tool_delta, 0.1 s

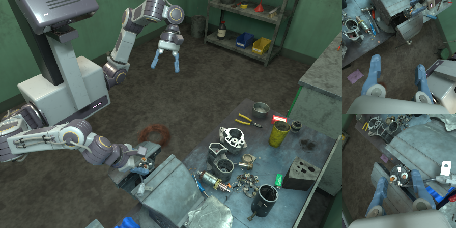R -98 636 441, 56 77 31, 22 22 -95, 49. L -25 468 731, -18 84 -52, -98 -21 1, 72. Base. Camera 919, -1 69 72, 100 1 0

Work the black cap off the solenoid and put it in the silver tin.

R500500500500500500460 B500500500
